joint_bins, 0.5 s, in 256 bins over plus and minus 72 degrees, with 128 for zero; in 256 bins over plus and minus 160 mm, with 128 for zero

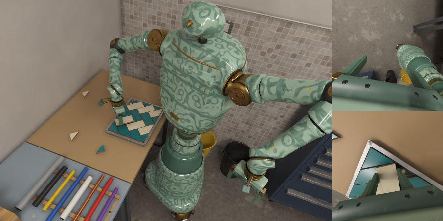R joints 23 66 -60 123 73 -81 98, 287 -286 844, 3 9 -100, -33 -94 -10, 49. L joints 1 126 -46 138 93 -37 46, 212 441 997, 0 0 -100, -1 -100 0, 110. Torso joints 407. Base. Camera 771 495 1808, -54 -48 -69, -72 69 8

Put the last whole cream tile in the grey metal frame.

127 126 127 125 126 130 126 149 128 128 128 128 128 128 128 255 128 128 128 128
